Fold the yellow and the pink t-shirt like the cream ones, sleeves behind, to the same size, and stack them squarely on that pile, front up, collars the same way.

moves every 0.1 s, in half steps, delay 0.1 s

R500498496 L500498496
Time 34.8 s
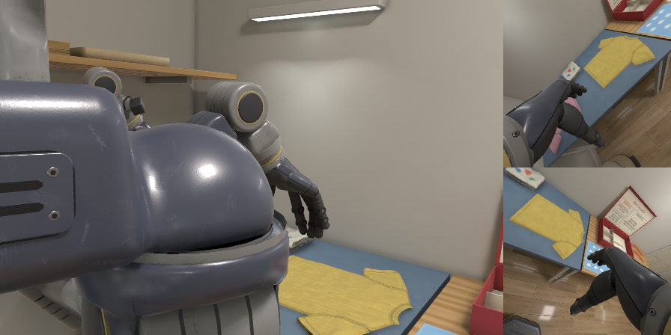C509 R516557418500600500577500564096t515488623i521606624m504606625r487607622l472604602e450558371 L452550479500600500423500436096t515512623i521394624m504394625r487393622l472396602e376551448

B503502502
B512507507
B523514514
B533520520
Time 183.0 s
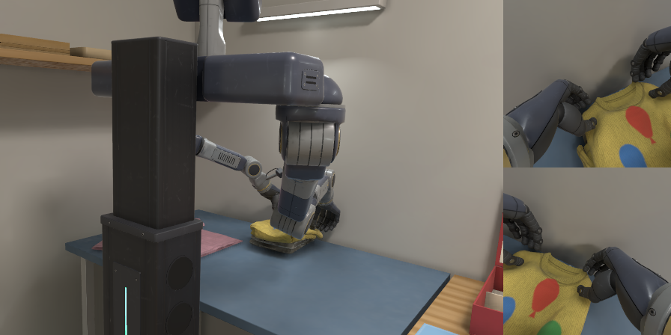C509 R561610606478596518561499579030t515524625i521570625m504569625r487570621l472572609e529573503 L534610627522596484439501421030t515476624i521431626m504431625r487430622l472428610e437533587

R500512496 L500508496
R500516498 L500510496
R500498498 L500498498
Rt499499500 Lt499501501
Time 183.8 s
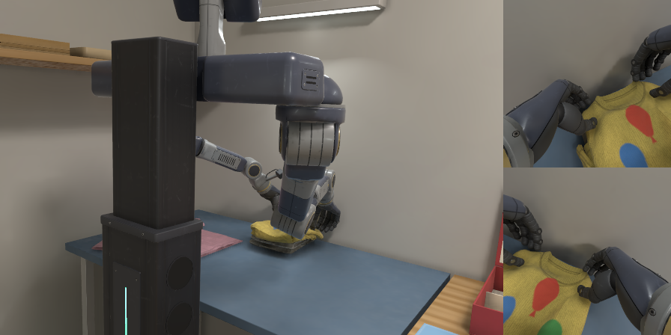C509 R561610606478596518561500579030t515525624i521570625m504569625r487570621l472572609e529573503 L534610627522596484439501421029t515475625i521431626m504431625r487430622l472428610e437534587

R500500498
hold
Lt498501500
hold
hold
Lt498502499
hold
hold
L500500498
Rt500498500
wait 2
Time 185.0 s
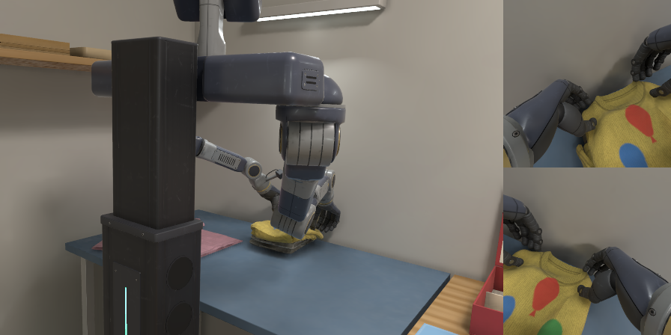C509 R561610606478596518561500579030t515524624i521570625m504569625r487570621l472572609e529573503 L534610627522596484439501421030t515476624i521431626m504431625r487430622l472428610e437534587

hold
Lt499501501
hold
hold
Lt499501500
hold
hold
hold
hold
Rt501499501 Lt498500500
hold
hold
hold
hold
Rt500498500
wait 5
L500500498500500500500
hold
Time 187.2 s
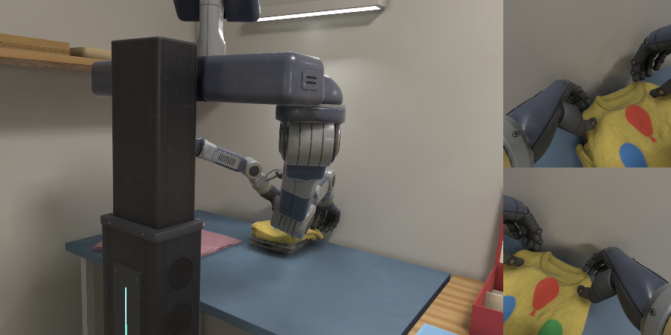C509 R561610606478596518561500579031t515524625i521570625m504569625r487570621l472572609e529573503 L534610627522596484439501421030t515476624i521431626m504431625r487430622l472428610e437534587

hold
Rt500499500 Lt498501501
hold
hold
Lt498501500
hold
hold
Lt498501499
L500500496
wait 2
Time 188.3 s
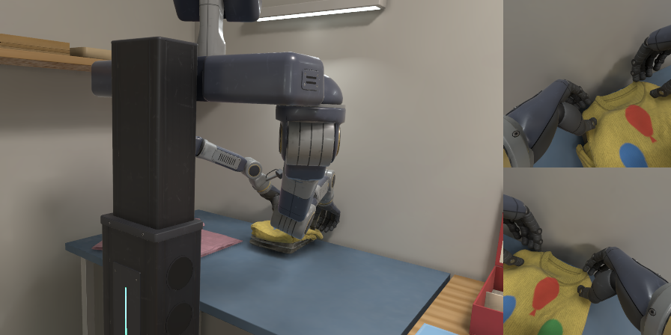C509 R561610606478596518561500579030t515524624i521570625m504569625r487570621l472572609e529573503 L534610627522596484439500421029t515476624i521431626m504431625r487430622l472428610e437534587

hold
hold
Lt499502500
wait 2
R500504498 L500502496t499501501
R502506496 L500504496
R502508496498500500500 L500506496
R502514496 L500508498498498502500
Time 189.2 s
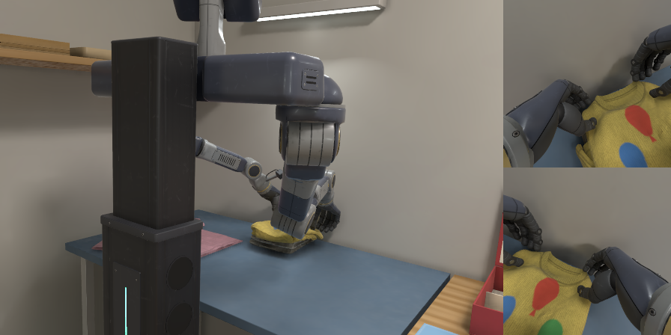C509 R561610606478596517561500579030t516524624i521570625m504569625r487570621l472572609e530572503 L534610627522596484439501421029t515475624i521431626m504431625r487430622l472428610e437534587

R502516496t500499500 L500512498
R502520496 L500514496
R500522498498500498500t499499501 L500514496t497503501
R498522498t498499501 L500516498
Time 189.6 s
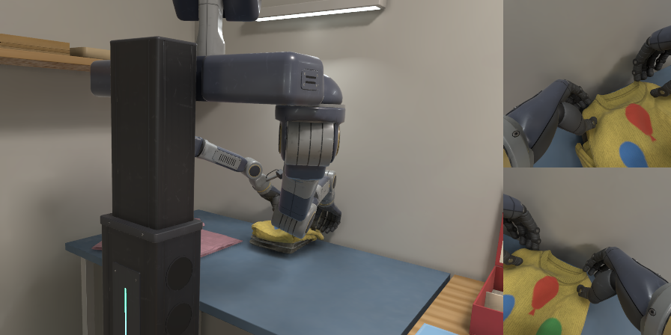C509 R562610606478596517561500579030t517524624i521570625m504569625r487570621l472572609e530572504 L534610627522596483440500420028t516474624i521431626m504431625r487430622l472428610e438535587

R498522498 Lt496505501
Rt498499501
Lt495506500
Rt499498501 Lt494506500
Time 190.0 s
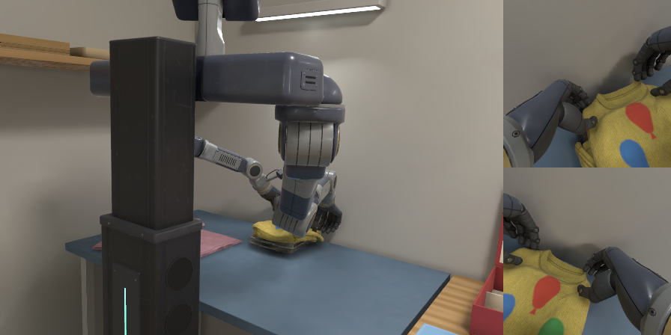C509 R562611606478596517561500579029t515526624i521570625m504569625r487570621l472572609e530572504 L534610627522596483440499420028t517474625i521431626m504431625r487430622l472428610e438535587

Rt500497501 Lt494507500
hold
Rt501495501 Lt493507501
Rt502494501
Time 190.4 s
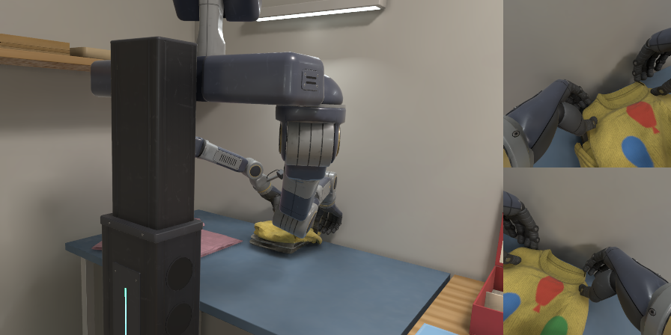C509 R563612606479596517561500579028t513527624i521570625m504569625r487570621l472572609e530572504 L534611627522596483440499420028t517474624i521431626m504431625r487430622l472428610e438535587

Lt492507501
Rt503493501 Lt492508501
hold
Rt503492501 Lt491508501
Rt504492501 Lt491509501
Rt504492501
Rt504491501 Lt491510501
Rt504491501
Lt491510501
Rt503493501
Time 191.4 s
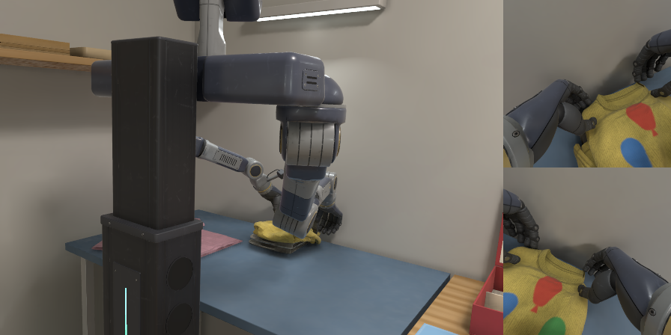C509 R563612606479596517561500579031t516523624i521570625m504569625r487570621l472572609e530572504 L534610627522596483440500420030t514476625i521431626m504431625r487430622l472428610e438535587

Lt493508500
Rt502494501
hold
Rt501495502
Lt495508501
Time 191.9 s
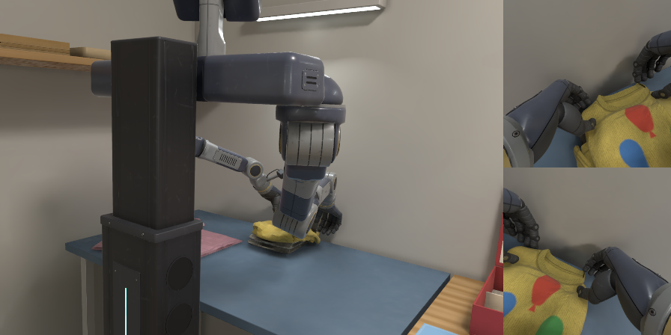C509 R563612606479596517561500579032t516523624i521570625m504569625r487570621l472572609e530572504 L534610627522596483440499420030t513476624i521431626m504431625r487430622l472428610e438535587

Rt501496501
Rt501496501
Lt496508501
Rt500496501 Lt496508500
R494510498t500497500 L496516494
R494504498 L496512494t497508500
R492500498t500501500r500496500l500496500 L496508494t500503501i500502500m500501500r500505500l500504500
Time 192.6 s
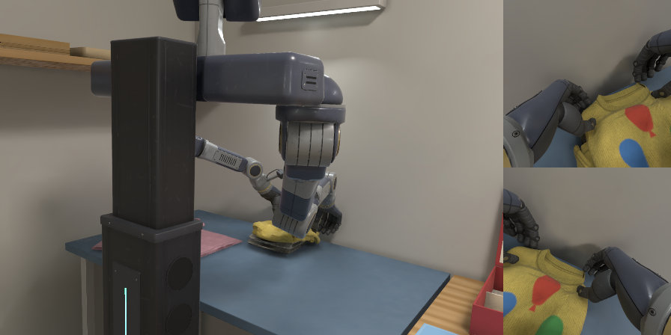C509 R562612606478596516561500579031t516523625i521570625m504569625r487570621l472572609e530572504 L534610627522596483440499420030t513476624i521431626m504431625r487430622l472428610e438535587

R492500496t500507499i500498500m500499500r500495500l500495500 L494508492t501496499i500504499m500502499r500507500l500507500
R492500492t500504500i500496500m500496500r500497500l500497500 L492508490t501497501i500503500m500504500r500504500l500503500
R492500492t501508498i500496499m500497499r500497500l501497500 L494506488t500501501i500501500m500501500r500502500l500502500
R494502492t501499500i500500501m500499500r500499500l501499500 L496506490t501491498i500506498m500503499r500503500l500503500
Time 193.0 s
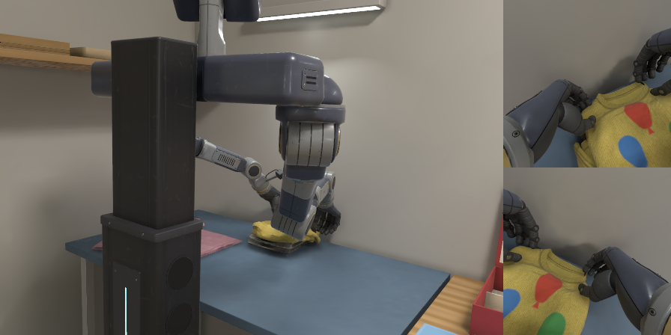C509 R561612605479596516561500579022t514530624i521566625m504567625r487566621l472568609e529573502 L533610626522596483440499420021t515470624i521434625m504434625r487435622l472433610e436534587

R494502492t501503500i500499500m500499500r500496500l500496500 L496506490t502478492i500515495m500508497r500505500l500505500
R494500492t502514496i500492498m500496499 L494506488t503470487i499519494m500510497
R494500492t504526490i499484495m500492497 L494504490
R496500492t504530486i499483494m500490497r500498500l500498500 L496502488t502486494i499510497m501507499r500503500l500503500
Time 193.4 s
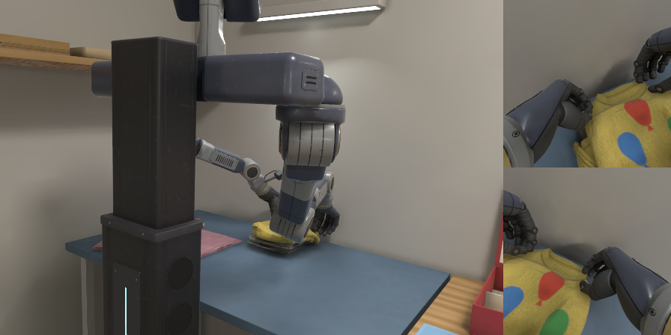C509 R560612604479596516561500579003t516543620i521559623m504563624r487562621l472564609e528575501 L532611624522596483440499420000t516451617i520444623m504441623r487440622l472438610e435534587

R496500490t503520490i499487496r500498500l500498500 L496500490t502487494i500513495m501506498r500504500l500504500
R496498490t502516492i500487496m500494499r500497500l500497500 L496500490t503486493i500514494m500507498r500504500l500504500
R496498492t503517491i500486495r500497500l500497500 L498500490t503485492i500515494m500508498r500504500l500504500
Rt503518490i500485494m501494498r500496500l501496500 L498500492t503487494i499514495r501505498e500496500
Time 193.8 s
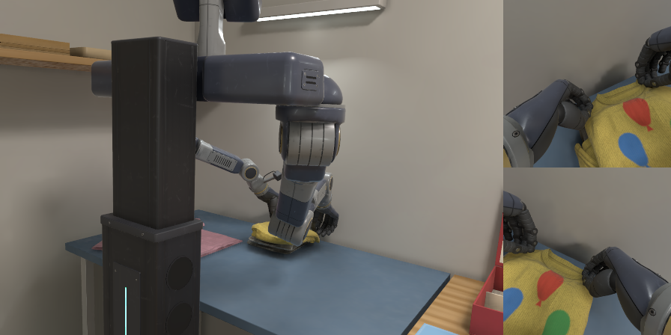C509 R559612602479596516561500579000t517548619i521558624m504556623r487559622l472561609e528576500 L531611623522596483440500420000t516450618i522444623m504445622r487444622l472442610e434534586

Rt502519490i499484494m501494499r500496500l501496500 Lt502491496i498512496m500503499r501505498l500503500e506496502
Lt501495499i498510497m500502500l500503500
Rt502520489m500497499r500498500l500498500 Lt501499501i499508498m500500501r500501500
Rt503521489i500482493m500497499r500498500l500498500 Lt500503502i500505499m500499502r500499500
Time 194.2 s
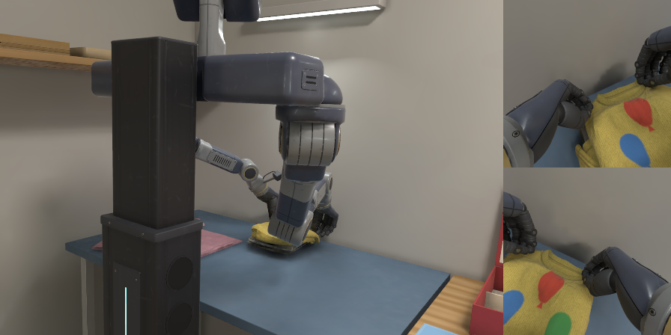C509 R559612602479596516561500579000t516552618i520557624m505552622r487555622l473557609e528576500 L531611623522596483440500420000t515452620i521445625m504447623r488448621l472446610e434533587

Rt503517491i500483493r500498500l500498500 Lt500505503i500504500l501502500
Rr500498500 Lt500503501i499505499
Rt503517490m500496498l500499500 Lt501500500m500500501
Ri498482492r500499500l500499500 Lt501497499i499506498l500501499
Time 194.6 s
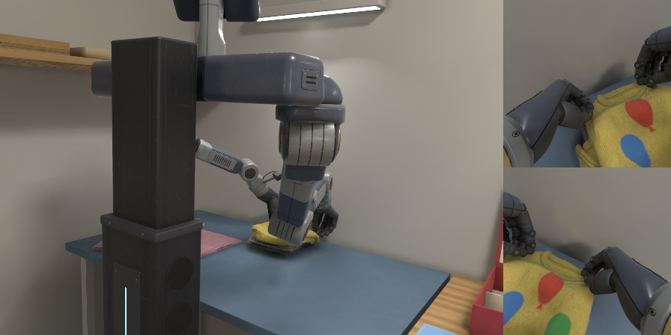C509 R559612602479596516561500579000t516553618i522557625m504552622r487553622l473555609e528576500 L531611623522596483440499420000t515456622i521447625m504447624r488446621l473448610e434533587

Rm500495498r500499500 Lt501495499m500501500
Li500506498
Ri500481492 Lt501493498i500507497m500501500l500501500
Lt501492497i500508497m500502500
Lt502491497i499509497
Rl500499500 Lt502490496i499509496m500502499
Lt502490496i499511496m500503499l500501500
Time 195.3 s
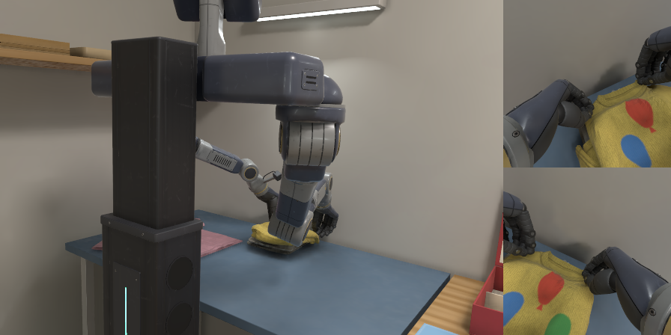C509 R559612602479596516561500579000t515553618i519558625m504551622r487552622l473554609e528576500 L531611623522596483440499420000t515454622i522447625m504449624r488446621l473450609e434533587

Lt502489496
R500492496t503511494i501484494m501498499r500501500l500502500 L500494498t502493497i499508497m500501500r500499500l499499501
R502486498t501496502i501493498m500504502r500506500l500506500 L500486498t501504501i499500499m500495501r500495501l499494501
R502482498t500482506i501502500m500509503r500508500 L500480500t500512502i499492500m500491501r500492501l500490500
R502480498t499480505i500504500m500509502r500509500l500506500 L500480500t500513502i499491500m500491501l500488500
